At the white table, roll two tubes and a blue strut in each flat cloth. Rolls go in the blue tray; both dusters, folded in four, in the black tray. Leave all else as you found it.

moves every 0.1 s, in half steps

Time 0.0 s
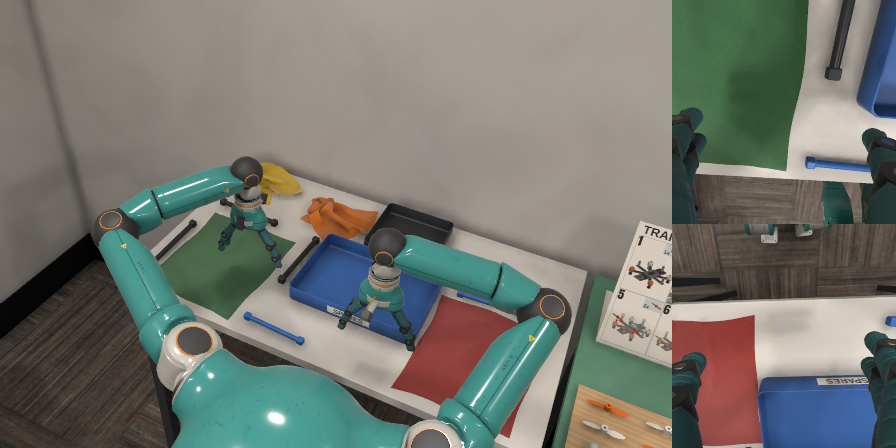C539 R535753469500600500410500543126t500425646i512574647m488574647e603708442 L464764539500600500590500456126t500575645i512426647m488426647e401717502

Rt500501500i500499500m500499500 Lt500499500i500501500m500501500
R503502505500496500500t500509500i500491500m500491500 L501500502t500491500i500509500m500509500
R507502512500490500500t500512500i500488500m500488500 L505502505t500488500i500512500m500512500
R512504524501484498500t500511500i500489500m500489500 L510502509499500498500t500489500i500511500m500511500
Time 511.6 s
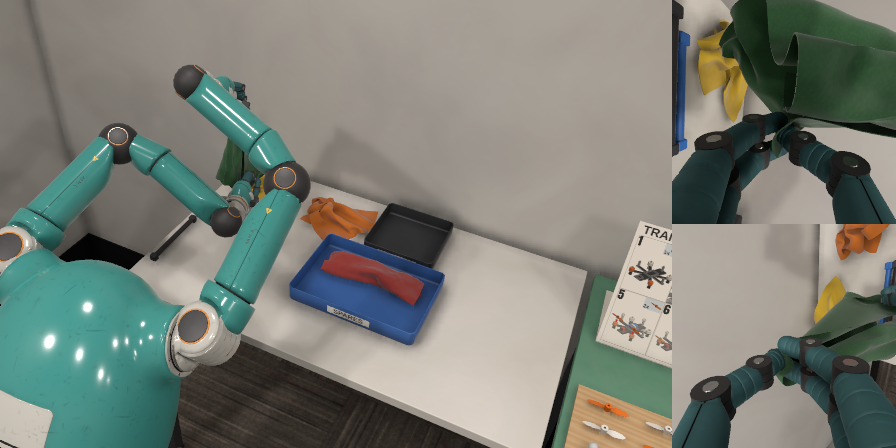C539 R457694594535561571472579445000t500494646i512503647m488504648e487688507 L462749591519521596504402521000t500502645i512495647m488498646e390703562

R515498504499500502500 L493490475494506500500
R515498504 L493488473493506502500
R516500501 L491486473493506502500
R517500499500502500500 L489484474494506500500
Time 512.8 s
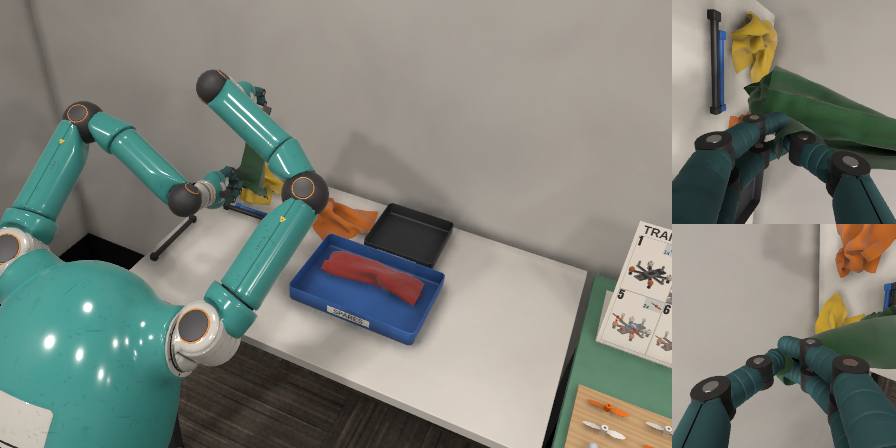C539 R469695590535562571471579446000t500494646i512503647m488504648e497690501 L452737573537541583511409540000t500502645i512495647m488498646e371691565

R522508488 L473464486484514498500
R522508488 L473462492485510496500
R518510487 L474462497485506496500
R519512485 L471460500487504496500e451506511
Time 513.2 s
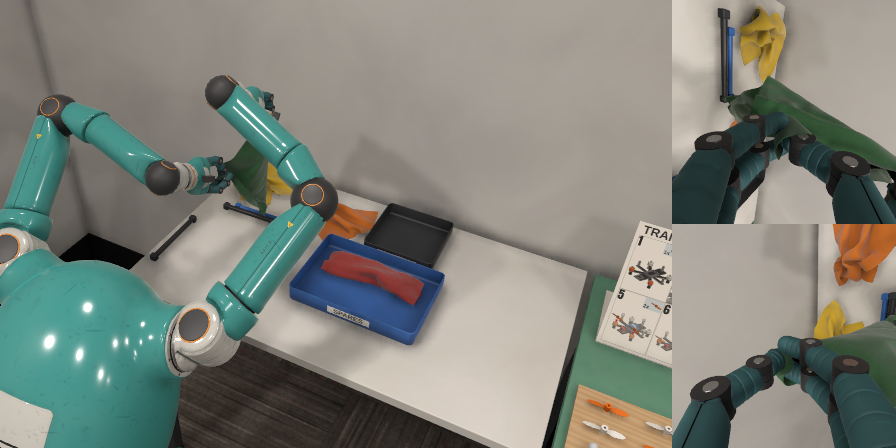C539 R474697587535562571471579446000t500494646i512503647m488504648e502692498 L446729571544550575512414550000t500502645i512495647m488498646e358689567

R518514482 L470458502487502496500m500520489
R516516482 L470458504487502496500
R514518481 L472456504485502496500
R512518480 L474456503485502494500
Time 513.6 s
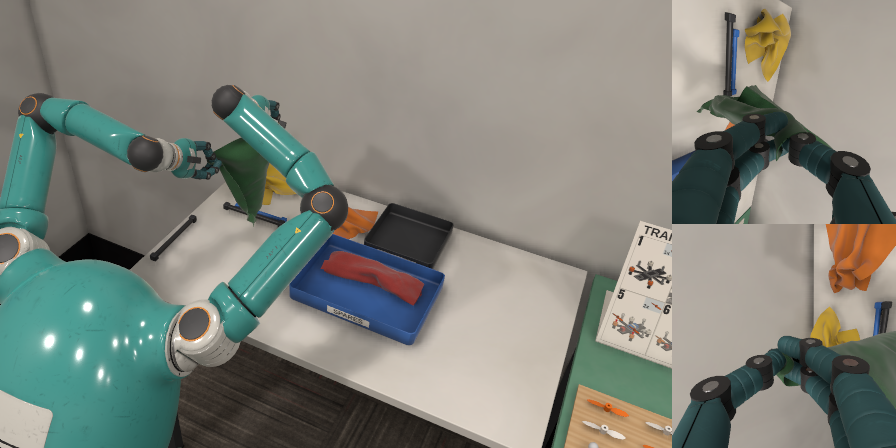C539 R477701583535562571471579446000t500494646i512503647m488504648e506694495 L440720572547556569511419558000t500501645i512495647m488498646e347689568

R510520480 L480456505487502494500e466504501
R507520481 L486456506487502494500e480512505
R505520483499500502500 L490458507489502495500e484510504
R502518486 L492460506489502495500
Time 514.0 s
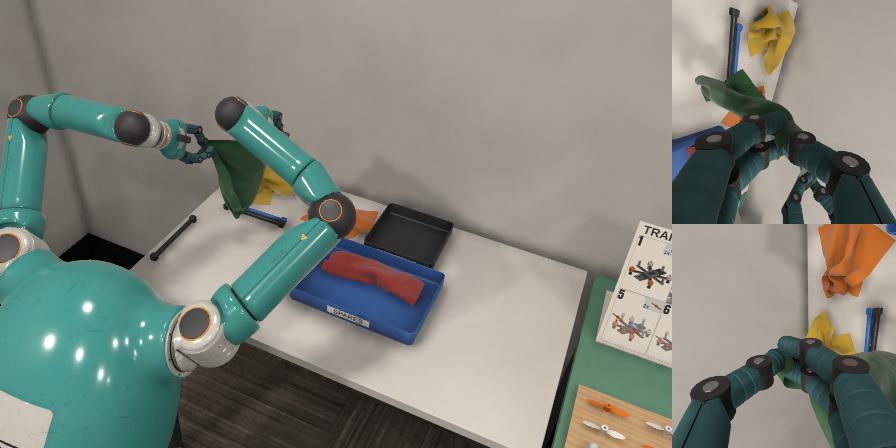C539 R479704580535562571471579446000t500494646i512503647m488504648e510696492 L437712572550560563509424565000t500501645i512495647m488498646e341691568

R502516486503500505500 L494458507491502495500
R500518485504500507500 L494458507491502495500
R500518485504500509500 L496460507491502493500
R498516485502500507500 L498464508491502493500
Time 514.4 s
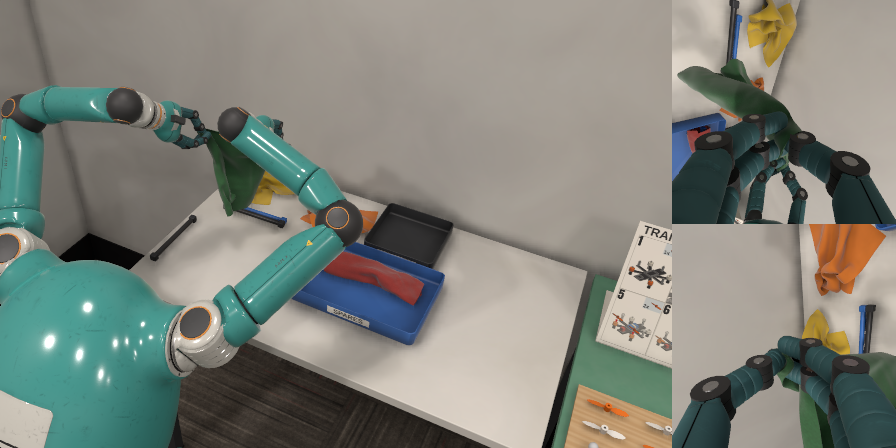C539 R479709576532562572467578447000t500494646i512503647m488504648e514698489 L436702574553562557507429571000t500501645i512495647m488499646e339690568

R498516487502500507500 L500464508491502495500
R498514487502500507500 L500466508493502496500
R499516487502500507500 L502468509493502496500
R499514489503500505500 L502470507493502496500t500475484
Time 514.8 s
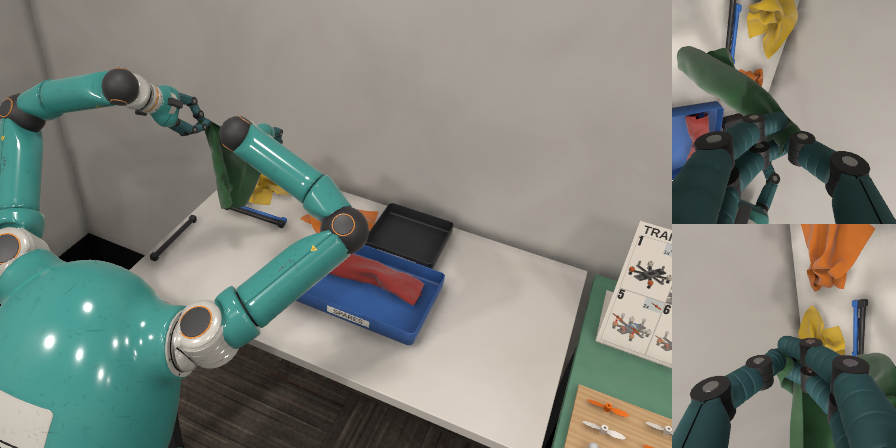C539 R478712573529562573463578449000t500494646i512503647m488504648e516700486 L436695576556564553506434575000t500501645i512495647m488499646e339689567

R496512491503500505500 L502474507495502496500
R496510493 L500478506497500497500
R499508496501500502500 L501484504497500497500
hold
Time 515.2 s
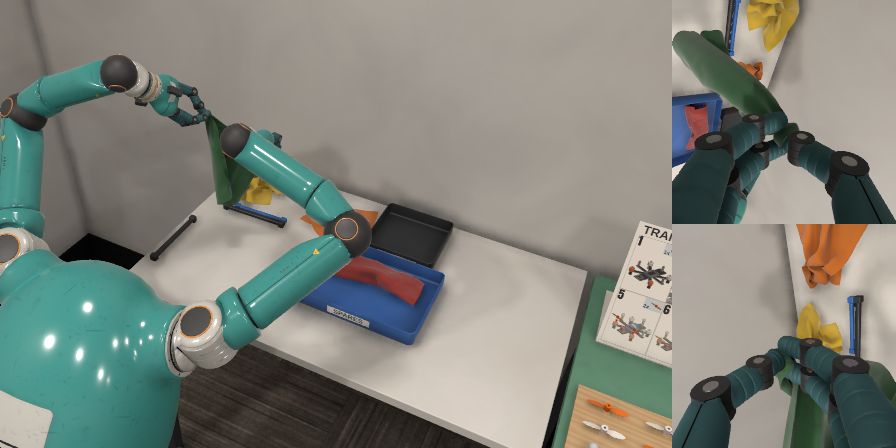C539 R477714572527561574461577450000t500494646i512503647m488504648e518701485 L437690577558565550505436577000t500500645i512495647m488498646e340689567

hold
hold
hold
hold
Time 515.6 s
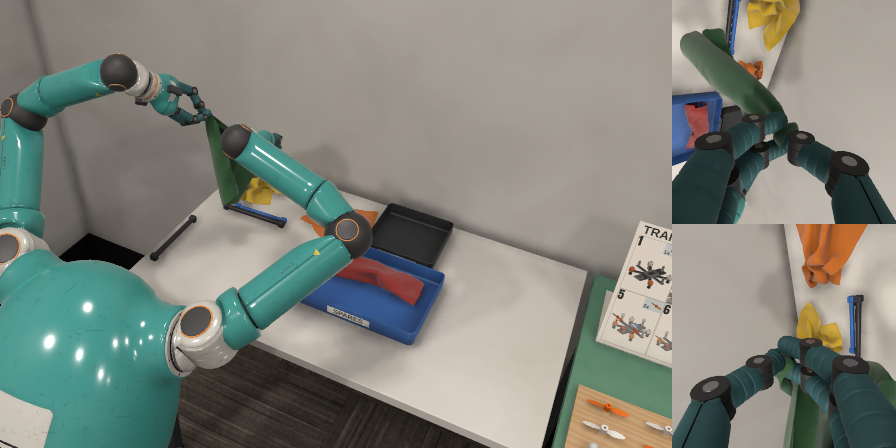C539 R477714572527561574461577450000t500494646i512503647m488504648e518701485 L437690577558565550505437577000t500500645i512495647m488498647e340689567

hold
hold
hold
hold
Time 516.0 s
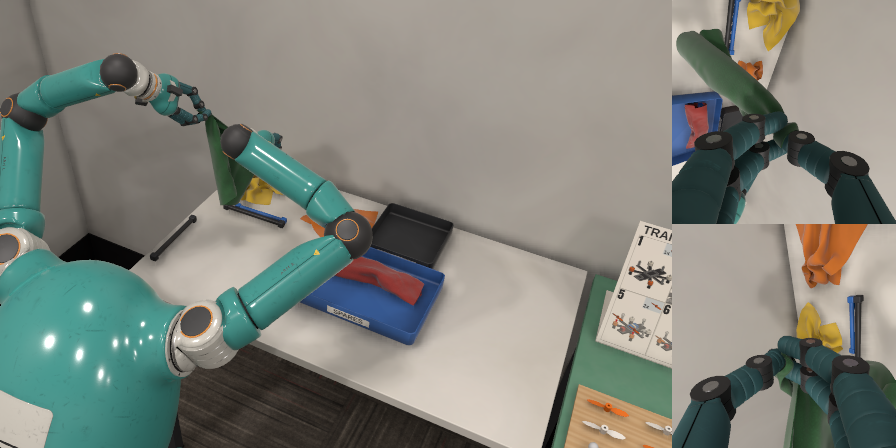C539 R477714572527561574461577450000t500494646i512503647m488504648e518701485 L437690577558565550505436577000t500500645i512495647m488498647e340689567

hold
hold
hold
hold
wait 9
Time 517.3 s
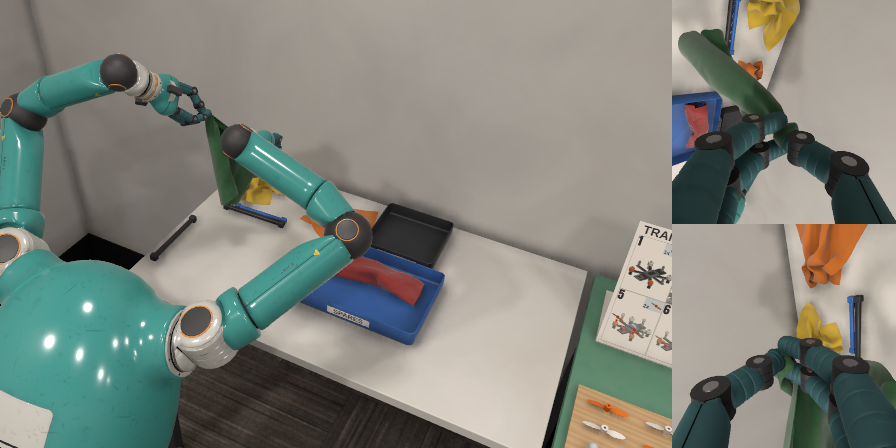C539 R477714572527561574461577450000t500494646i512503647m488504648e518701485 L437690577558565550505436577000t500500645i512495647m488498647e340689567

R498498501t500526484
R493496502t500517490i500488493m500486492
R489496501t500498497i500506498m500505497e493490502
R489498501t500484500i500518500m500517499
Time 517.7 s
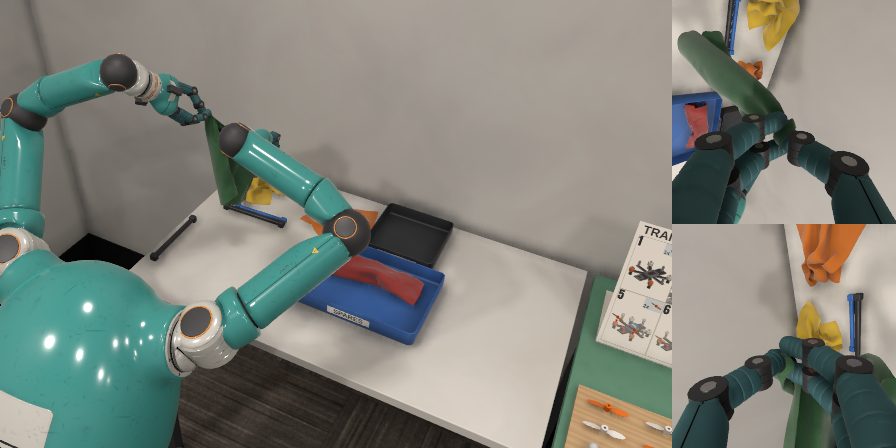C539 R476713572527561574461577450000t500493644i512506646m488506646e517700485 L437690577558565550504436577000t500500645i512495647m488498647e340689567

R493500502t500481500i500520500m500520499
R495502503t500493502i500506501m500507501 L500500500
Rt500495500i500506500m500506500
R498504499t500494500i500506500m500506500
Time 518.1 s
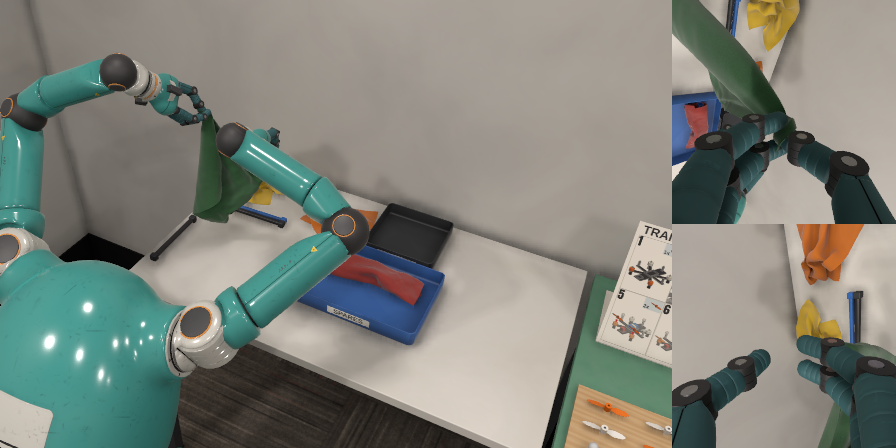C539 R475714573527561574461577450021t500480646i512518647m488519646e516700486 L437690577558564550505436577000t500500645i512495647m488498647e340689567

hold
Ri500505500
hold
hold
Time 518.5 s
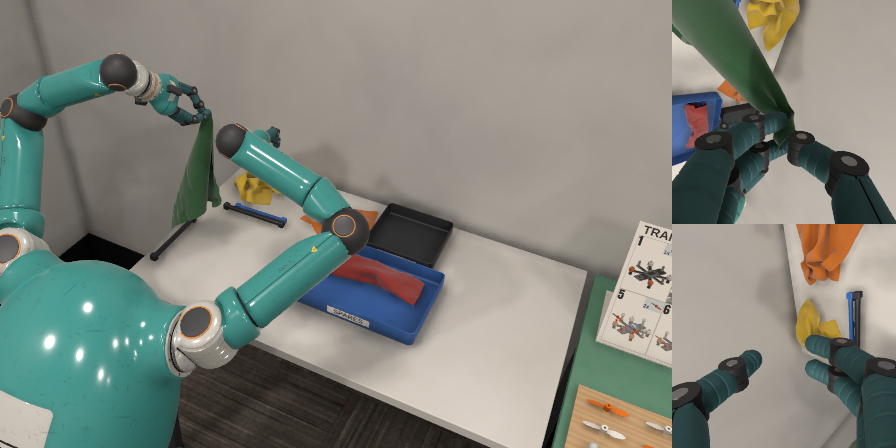C539 R475714572527561574461577450036t500473645i512526647m488525646e516700486 L437690577558565550505436577000t500500645i512495647m488498647e340689567

hold
hold
hold
Rt500499500i500501500m500501500
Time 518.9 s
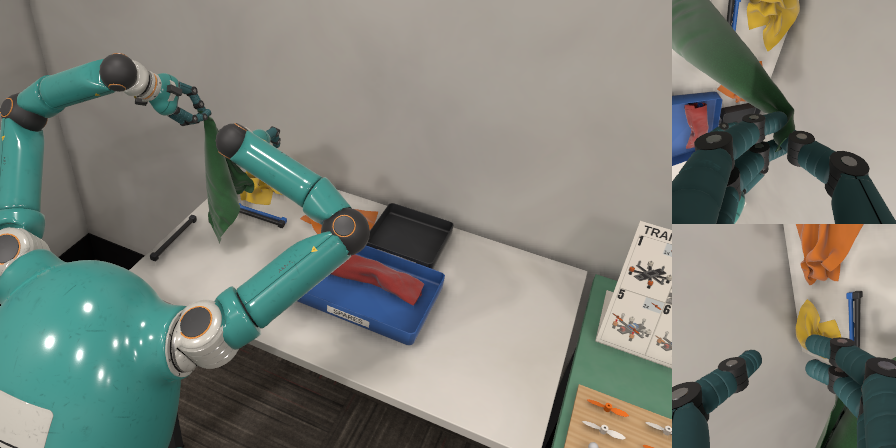C539 R475714572527561574461577450036t500473645i512526647m488526646e516700486 L437690577558565550505436577000t500500645i512495647m488498647e340689567

R503504490498500506500t500498500i500502500m500502500
R504508478499498510500
R505510468498498514500
R506512464497498518500m500501500
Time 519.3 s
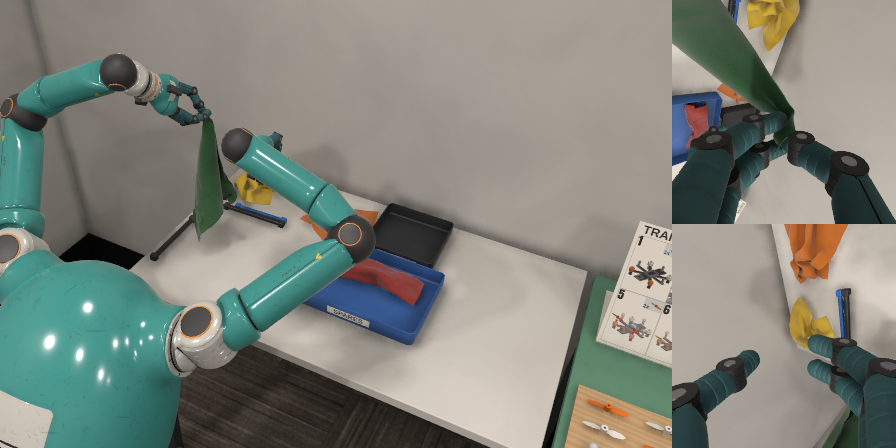C539 R475716567521564574455573449039t500471645i512528647m488527646e519701482 L437690577558565550505436577000t500500645i512495647m488498647e340689567

R505516466496496520500
R502518470498496522500
R499522475497494524500
R494524477498492529500
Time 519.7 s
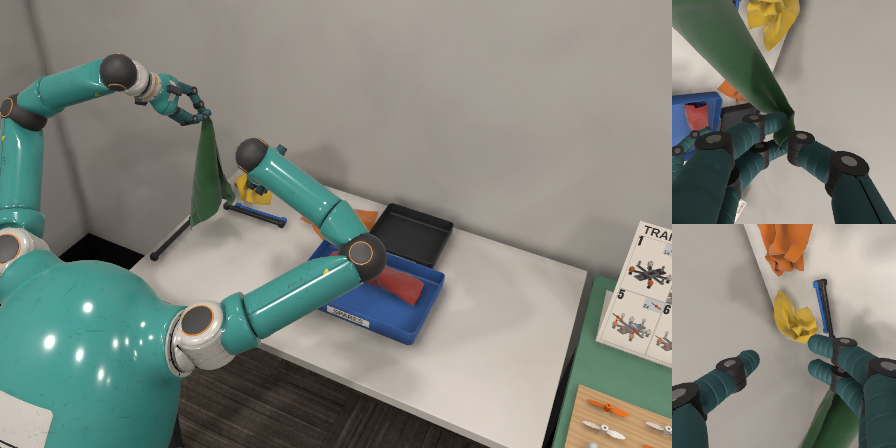C539 R475720561507568573446564446040t500471645i512528647m488528646e524705474 L437690577558564550505436577000t500500645i512495647m488498647e340689567

R493528479499490531500
R493528479501490532500
R495530482501490532500
R495532482501490532500
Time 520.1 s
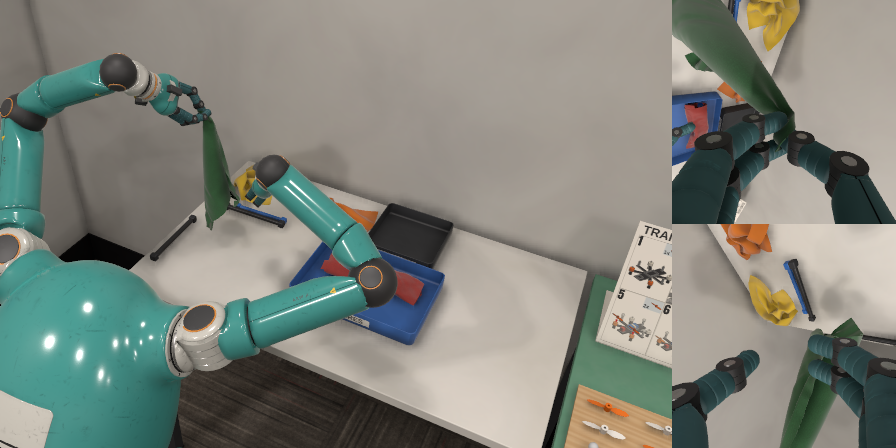C539 R473726557486566574436551442040t500471645i512528647m488528646e529711463 L437690577558564550505436577000t500500645i512495647m488498647e340689567

R496532484499490531500
R498534487499490531500
R497534489500490529500
R499532489501492527500
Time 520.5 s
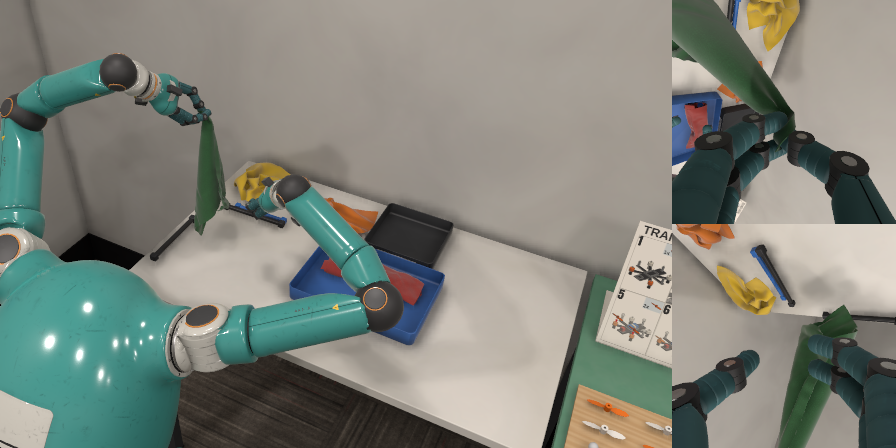C539 R472733554469562572431538438040t500471645i512528647m488528646e531716453 L437690577558565550505436577000t500500645i512495647m488498647e340689567

R500530494501492525500
R499530496502492523500
R501528498500494521500
R501524498499496516500
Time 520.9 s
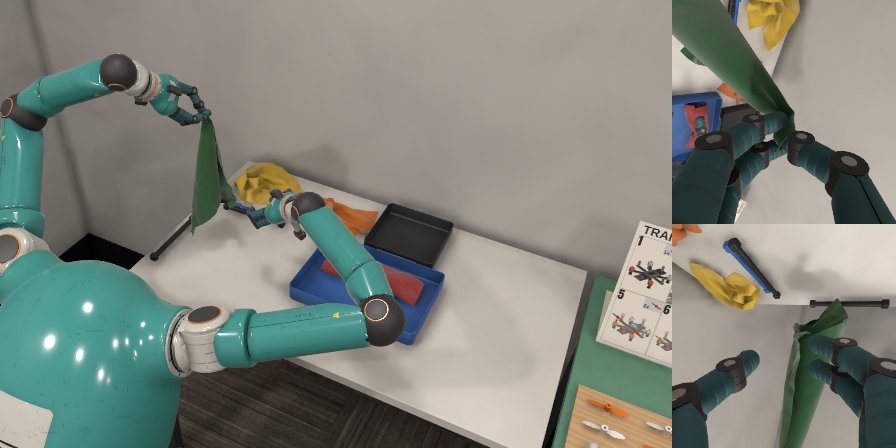C539 R472739553455554571429526435040t500471645i512528647m488528646e532718446 L437690577558565550505436577000t500500645i512495647m488498647e340689567

R501512498502498509500
R500504500
hold
hold
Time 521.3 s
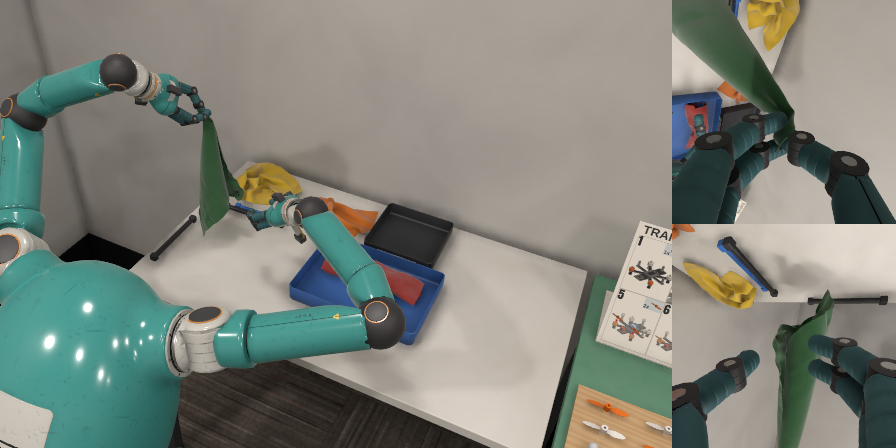C539 R472740553452552571428523434040t500471645i512528647m488528646e532719445 L436690577558565550504436577000t500500645i512495647m488498647e340689567

hold
hold
hold
hold
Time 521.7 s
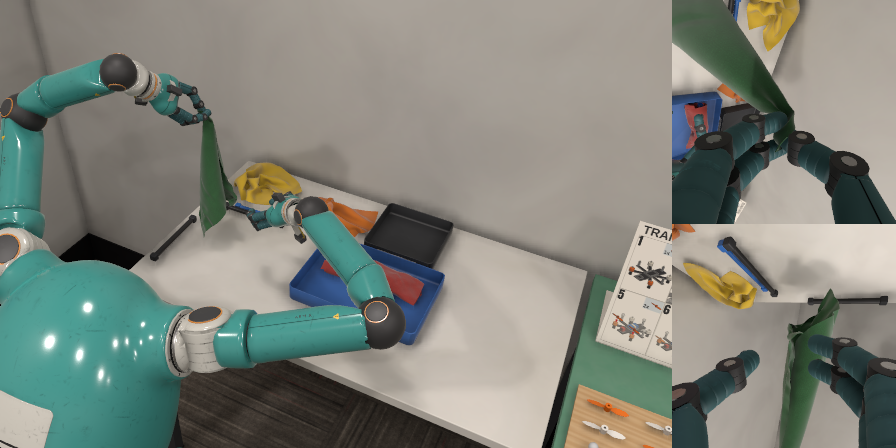C539 R472740553452552571428523434040t500471645i512528647m488528646e532719445 L437690577558565550505436577000t500500645i512495647m488498647e340689567

hold
hold
hold
hold
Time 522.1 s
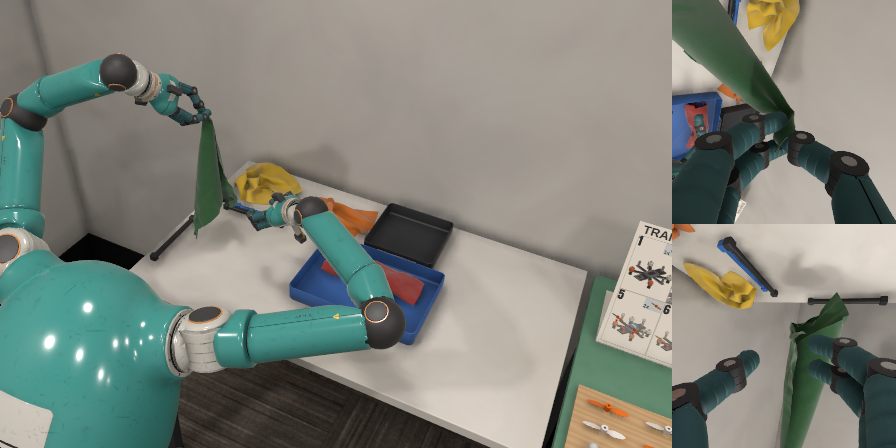C539 R472740553452552571428523434040t500471645i512528647m488528646e532719445 L437690577558565550505436577000t500500645i512495647m488498647e340689567

hold
hold
hold
hold
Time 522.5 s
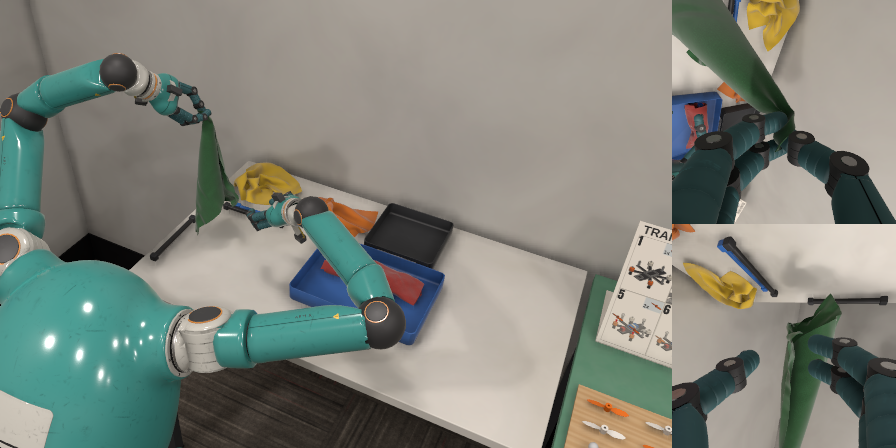C539 R472740553452552571428523434040t500471645i512528647m488528646e532719445 L437690577558565550505436577000t500500645i512495647m488498647e340689567

hold
hold
hold
hold
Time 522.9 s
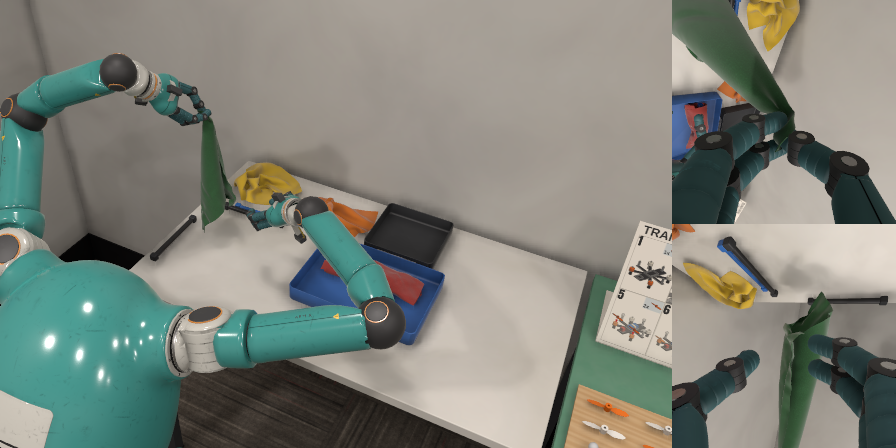C539 R472740553452552571428523434040t500471645i512528647m488528646e532719445 L437690577558565550505436577000t500500645i512495647m488498647e340689567

hold
hold
hold
hold
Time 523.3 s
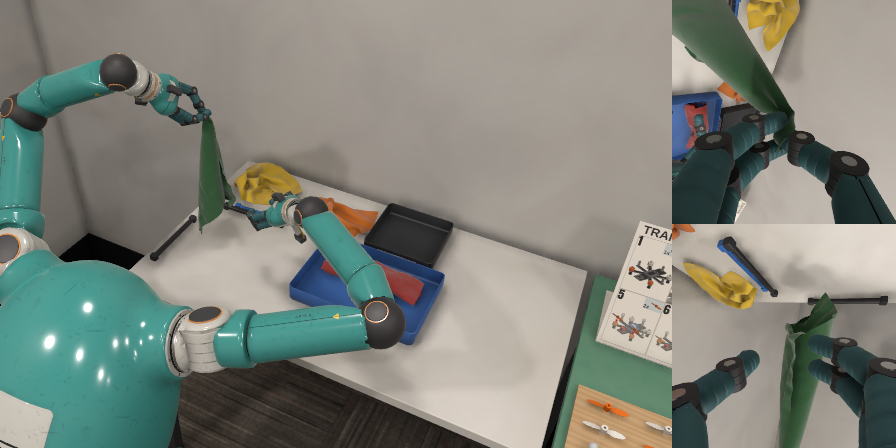C539 R472740553452552571428523434040t500471645i512528647m488528646e532719445 L437690577558565550505436577000t500500645i512495647m488498647e340689567

hold
hold
hold
hold
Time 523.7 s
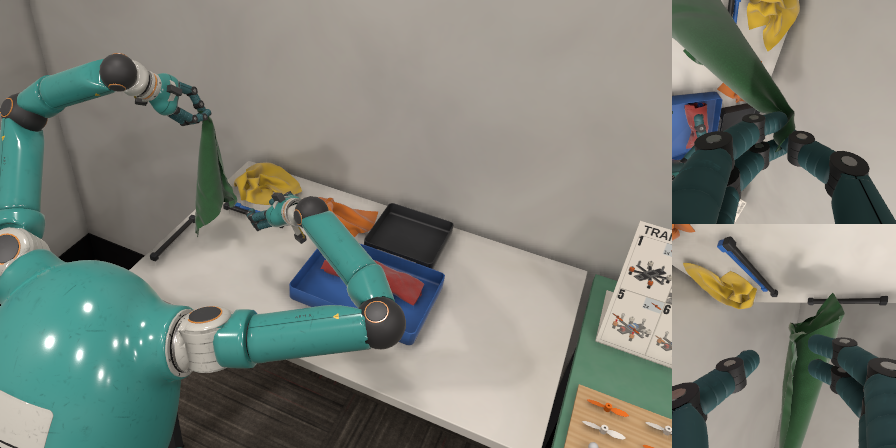C539 R472740553452552571428523434040t500471645i512528647m488528646e532719445 L437690577558565550505436577000t500500645i512495647m488498647e340689567

hold
hold
hold
hold
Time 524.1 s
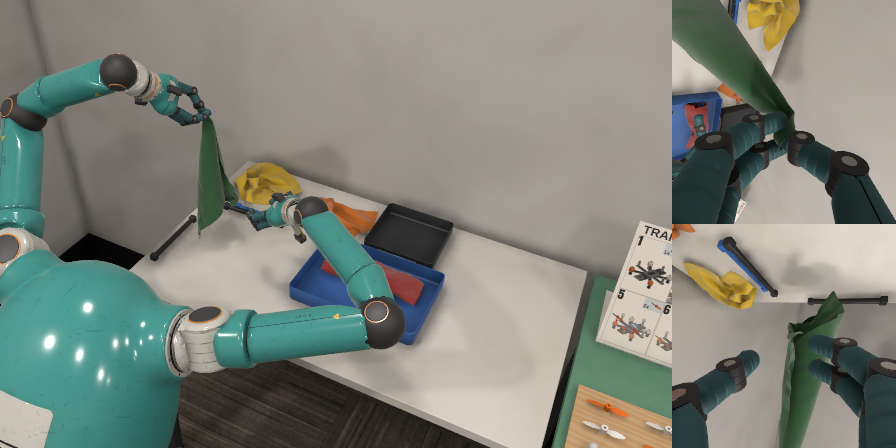C539 R472740553452552571428523434040t500471645i512528647m488528646e532719445 L437690577558565550505436577000t500500645i512495647m488498647e340689567

hold
hold
hold
hold
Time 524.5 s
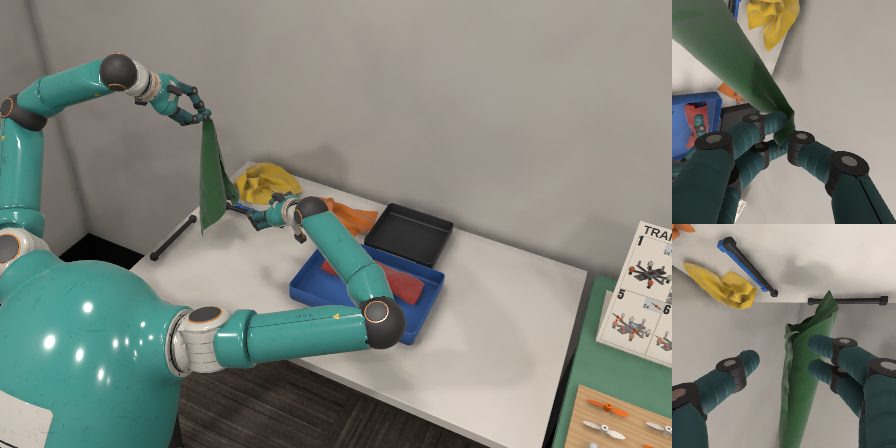C539 R472740553452552571428523434040t500471645i512528647m488528646e532719445 L437690577558565550505436577000t500500645i512495647m488498647e340689567

hold
hold
hold
hold
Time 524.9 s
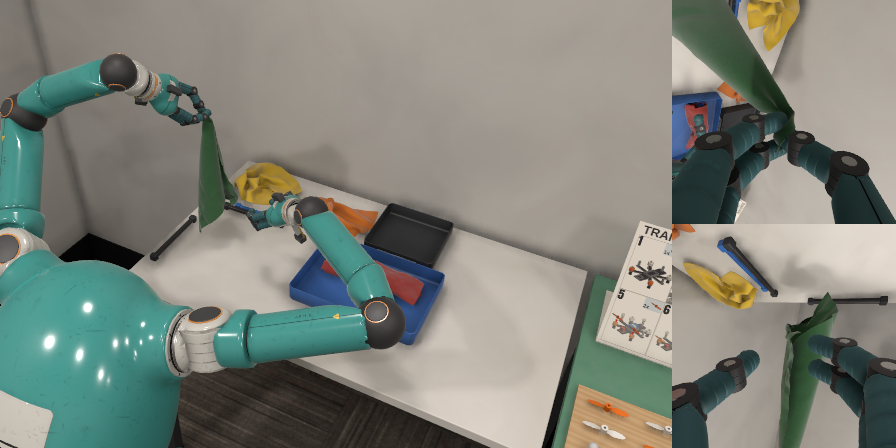C539 R472740553452552571428523434040t500471645i512528647m488528646e532719445 L437690577558565550505436577000t500500645i512495647m488498647e340689567

hold
hold
hold
hold
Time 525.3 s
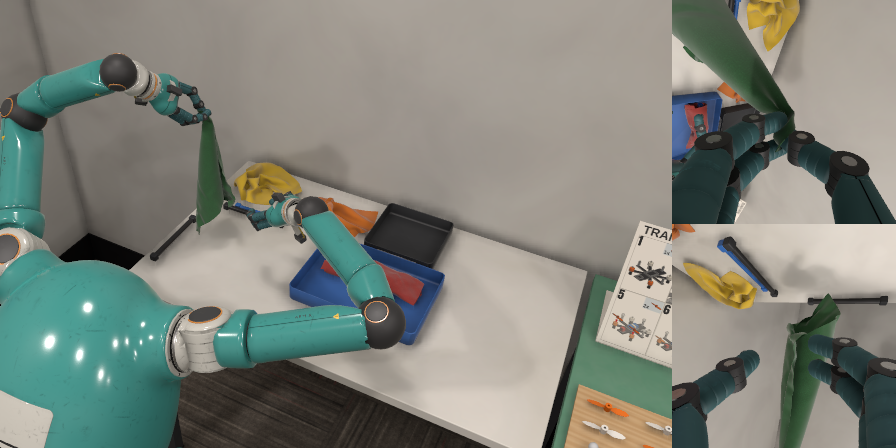C539 R472740553452552571428523434040t500471645i512528647m488528646e532719445 L437690577558565550505436577000t500500645i512495647m488498647e340689567

hold
hold
hold
hold
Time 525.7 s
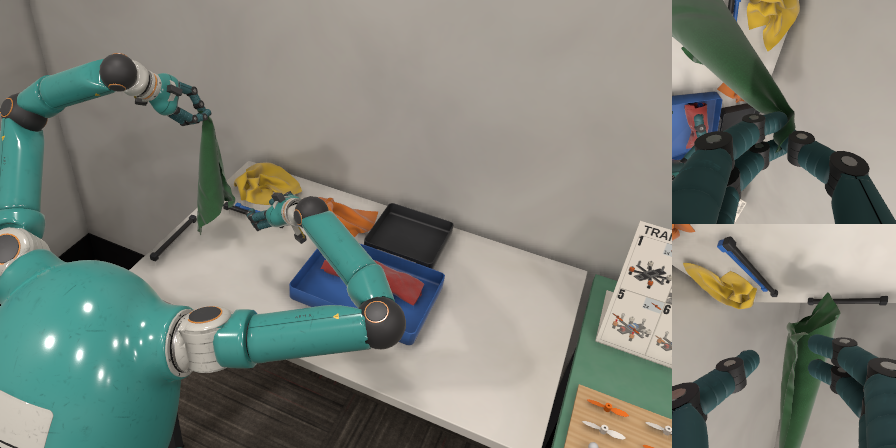C539 R472740553452552571428523434040t500471645i512528647m488528646e532719445 L437690577558565550505436577000t500500645i512495647m488498647e340689567

hold
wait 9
R495502503501502504500t500503500i500496500m500497500e498492501
R490504507502504509500i500497500m500498500e499494502
R487506511503506511500t500510497i500492498m500492498e500500506
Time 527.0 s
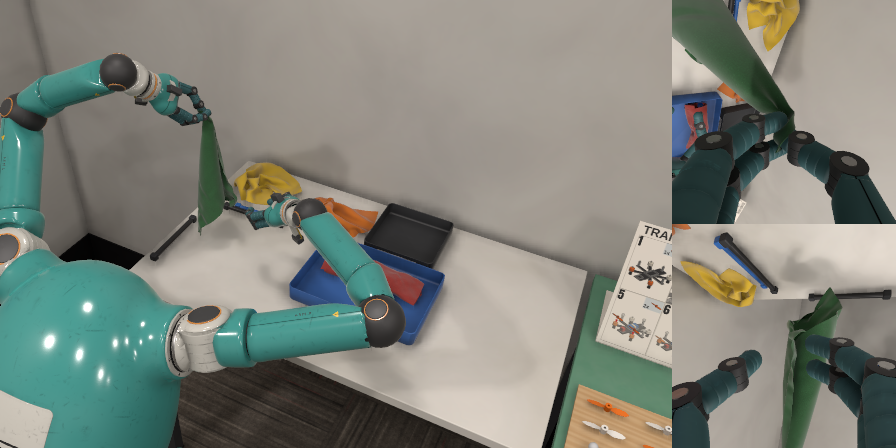C539 R470741554451549572426521436035t500473645i512525647m488526646e532718445 L436690577558565550505436577000t500500645i512495647m488498647e340689567

R482510512502508513500t500502500i500498500m500499500e504510507
R480510513504508516500t500508498i500493498m500493499e502512513
R479510515506508516500t500497502i500502501m500501501e502510513
R479510517506510516500e502506515
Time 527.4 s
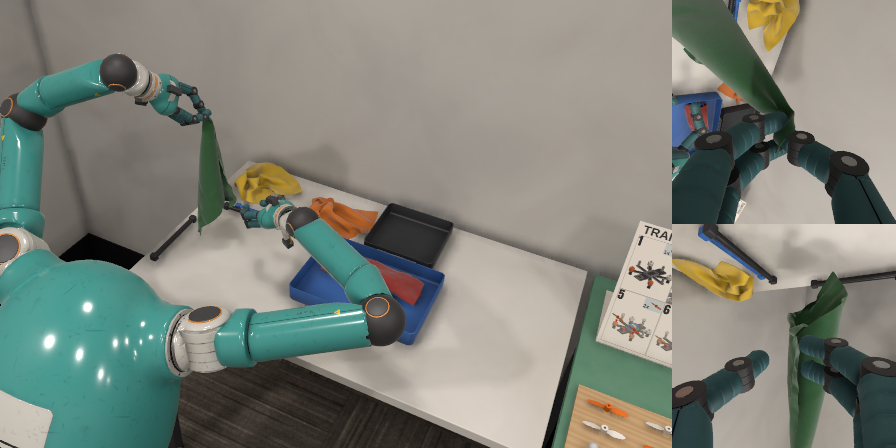C539 R466743558451541577420514441027t500478645i512521646m488522646e532720448 L437690577558565550505436577000t500500645i512495647m488498647e340689567

R477510516506510516500
R477510516506508516500
R479510515503508518500
R479510515504508516500
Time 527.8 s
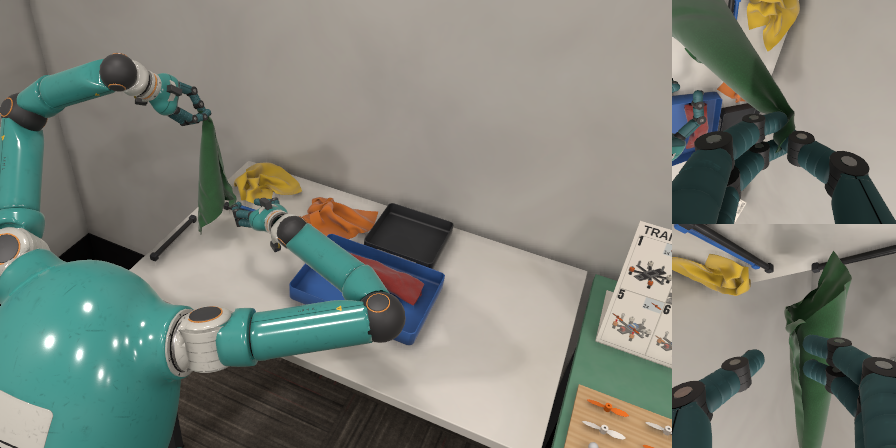C539 R461745561451533581416506447031t500475646i512524647m488523646e533723452 L437690577558565550505436577000t500500645i512495647m488498647e340689567

R482508513504508514500
R484506512504508514500
R487504509503506511500
hold
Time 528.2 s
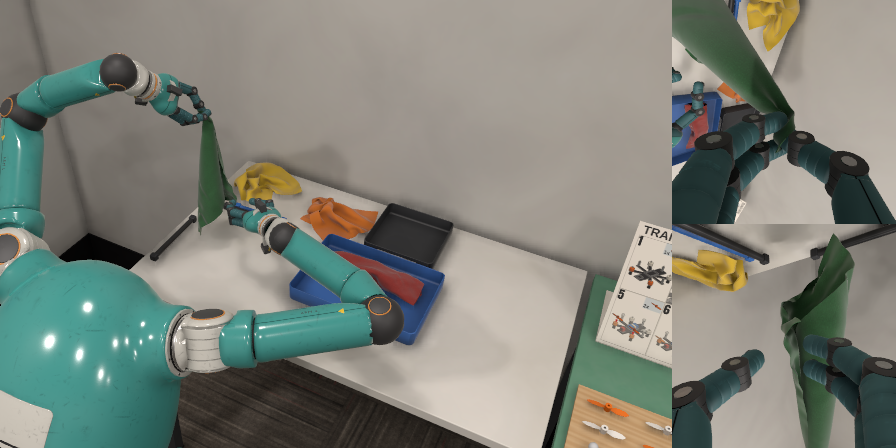C539 R458746563452527584413500450032t500475646i512524647m488523646e534730457 L437690577558565550505436577000t500500645i512495647m488498647e340689567

hold
R500500500500502500500
hold
hold
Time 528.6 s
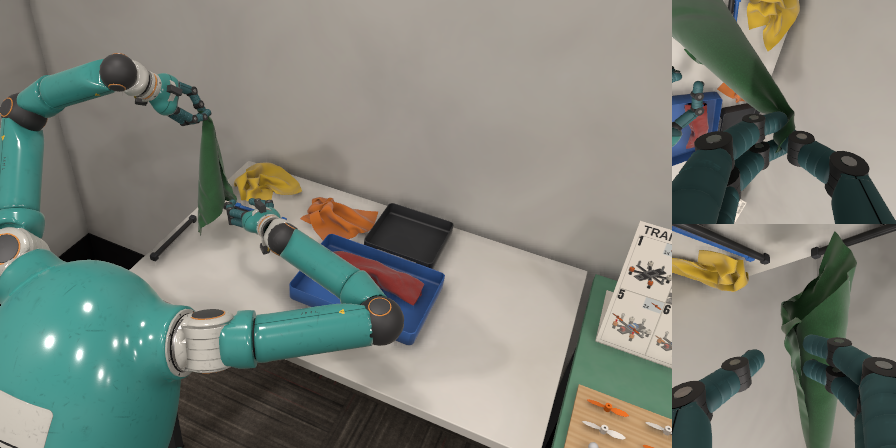C539 R458746563453527584413500451032t500475646i512524647m488523646e534731457 L437690577558565550505436577000t500500645i512495647m488498647e340689567

R496500507t500501500i500499500
R492500514t500505499i500497500m500498500
R488502520t500502500i500498500
R488502521t500504499i500497499m500498500
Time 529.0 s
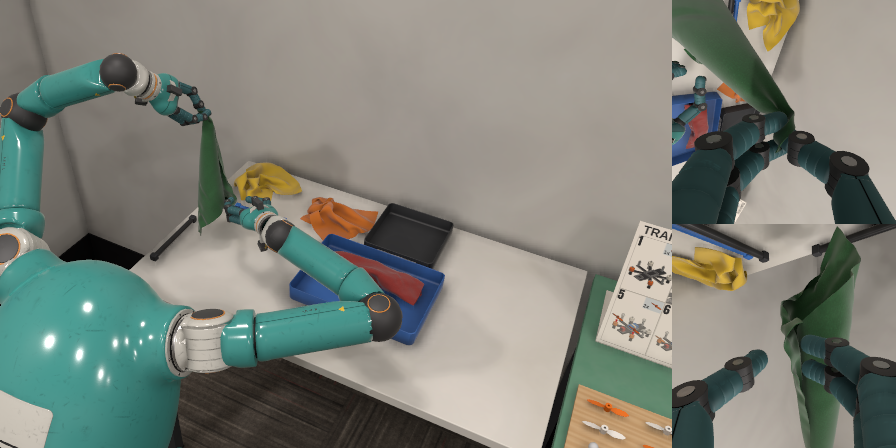C539 R456746567453527584413500451027t500478645i512522647m488522646e533732461 L437690577558565550505436577000t500500645i512495647m488498647e340689567

R487504525t500499500i500501500
R486504527i500501500e495506534
R485504529e492506537
R484504527m500501500
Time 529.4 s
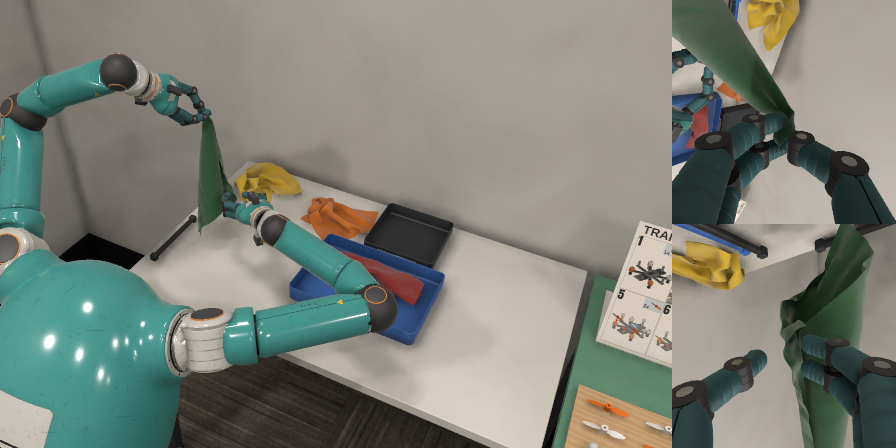C539 R453747572453527584413500451027t500477645i512522646m488521646e532734468 L437690577558565550505436577000t500500645i512495647m488498647e340689567

R484506527
R484506527
R487508525
R487508523
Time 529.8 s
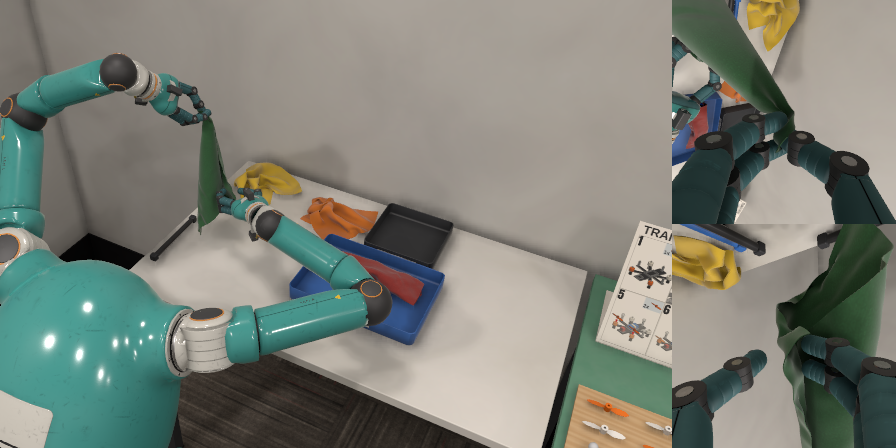C539 R450748578453527584413500451028t500477645i512522646m488522646e530738475 L437690577558565550505436577000t500500645i512495647m488498647e340689567

R488506520
R489504516
hold
R499502502
